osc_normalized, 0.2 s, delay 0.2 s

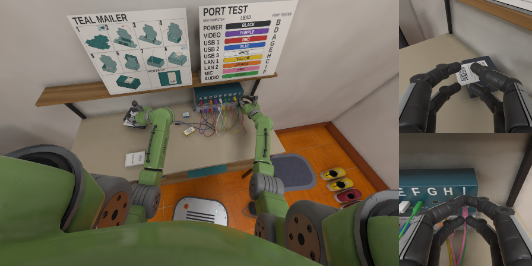R 744 -179 134, 91 30 -27, 32 -95 1, 0, tips 18 -5 146, 18 6 146, -18 7 147, -18 -9 147. L 496 407 187, 31 83 -47, 94 -35 0, 13, tips 18 15 146, 18 -14 147, -18 -15 147, -18 14 147. Base. Camera 102 9 737, 52 7 -85, 13 -99 0

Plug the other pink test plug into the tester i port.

[0.030, 0.007, 0.004, 0.000, 0.000, 0.000, 1.00, 0.000, 0.000, 0.000, 0.000, 0.000, 0.000, 0.000, 0.000, 0.000, 0.000, 0.000, 0.000, -0.002, 0.000, 0.001, 0.000, 0.000, 0.000, 0.80, 0.000, 0.000, 0.000, 0.000, 0.000, 0.000, 0.000, 0.000, 0.000, 0.000, 0.000, 0.000, 0.000, 0.000, 0.000]
